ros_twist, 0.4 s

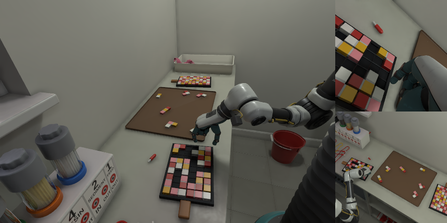R 423 -339 51, 2 -1 -100, 85 -52 2, 37, tips 14 11 124, 15 83 125, 6 43 74, -10 39 65, -21 39 59. Base. Camera 678 130 526, -20 -82 -53, -96 28 -7

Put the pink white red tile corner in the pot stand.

twist: {linear: {x: -0.057, y: -0.139, z: 0.033}, angular: {x: 0.01, y: -0.01, z: -0.63}}
gripper: {position: 0.038}
thumb: {thumb_x: 0.000, thumb_y: 0.000, thumb_z: 0.000}
index: {index_x: 0.000, index_y: 0.000, index_z: 0.000}
middle: {middle_x: 0.000, middle_y: 0.000, middle_z: 0.000}
ring: {ring_x: 0.000, ring_y: 0.002, ring_z: 0.001}
little: {little_x: 0.000, little_y: 0.000, little_z: 0.000}
cmd_vel: {linear: {x: 0.000, y: 0.000}, angular: {z: 0.000}}
